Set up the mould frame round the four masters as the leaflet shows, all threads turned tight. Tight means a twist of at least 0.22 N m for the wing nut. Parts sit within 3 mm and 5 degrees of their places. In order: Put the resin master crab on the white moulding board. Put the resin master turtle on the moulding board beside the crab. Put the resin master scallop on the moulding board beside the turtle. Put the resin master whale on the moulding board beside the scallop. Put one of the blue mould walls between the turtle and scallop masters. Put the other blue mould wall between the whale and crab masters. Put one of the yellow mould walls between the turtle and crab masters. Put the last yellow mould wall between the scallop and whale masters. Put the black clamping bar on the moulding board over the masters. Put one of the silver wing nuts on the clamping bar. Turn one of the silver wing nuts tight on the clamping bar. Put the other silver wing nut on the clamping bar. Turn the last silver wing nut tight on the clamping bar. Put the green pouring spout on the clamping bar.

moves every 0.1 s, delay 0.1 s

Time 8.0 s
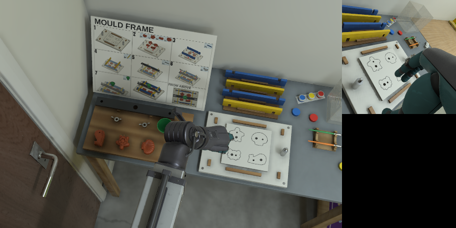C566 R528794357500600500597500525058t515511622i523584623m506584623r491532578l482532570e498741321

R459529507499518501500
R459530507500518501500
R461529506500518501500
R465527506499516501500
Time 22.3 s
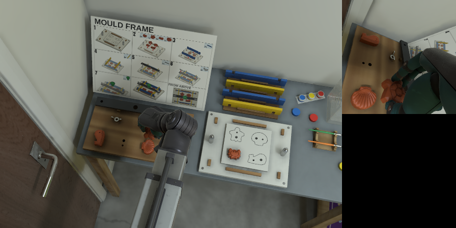C566 R483805371499600500428499569031t515524622i525569623m506572623r492529570l484530561e499752333

R547500503500542499500
R547500504500542499500r500500496l500501499
R546501504500542499500
R547501503500543498500
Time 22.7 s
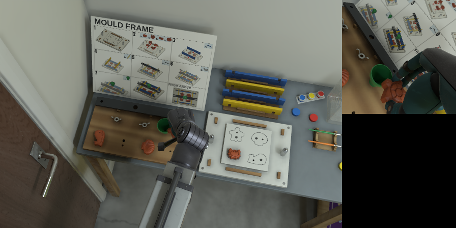C566 R504804372498600500483500599031t515524622i524569623m506572623r492528567l484530558e505751323

R547501503500542498500r500500497l500501499
R547500504500542498500
R547500504499542499500
R547501504499543499500
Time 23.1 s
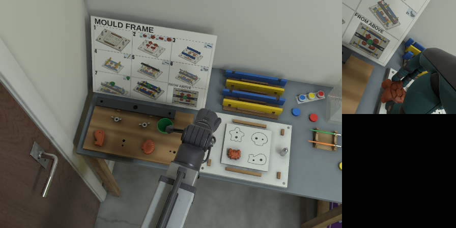C566 R524804374499600500545501589031t515524622i524569623m506572623r492528565l483531556e507751323

R547504505499542498500
R546507505499542498500
R544515504499539498500
R539523503499535498500
